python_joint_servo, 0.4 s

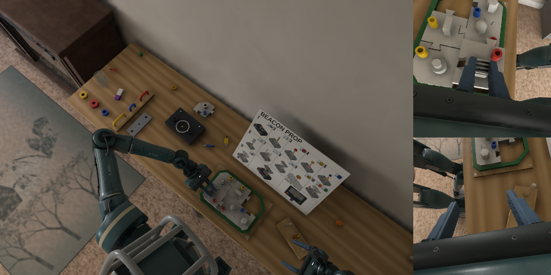R joints 16 65 1 110 -65 97 -63, 361 -289 164, -5 70 -71, 100 8 1, 76. L joints 89 61 -111 121 -60 33 -56, 370 90 73, 0 -76 -64, -100 -1 0, 20. Torso joints 358. Base. Camera 150 -78 1324, 30 26 -92, 64 -77 -1
right.servo_j([0.285, 1.131, 0.017, 1.922, -1.131, 1.699, -1.094])
right.gripper.move(0.076)
left.servo_j([1.562, 1.060, -1.934, 2.105, -1.044, 0.571, -0.970])
left.gripper.move(0.020)
torso.move(0.358)
base.move(0.000, 0.000, 0.000)

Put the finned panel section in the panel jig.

left.servo_j([1.517, 1.058, -1.930, 2.076, -1.031, 0.558, -1.015])
left.gripper.move(0.000)
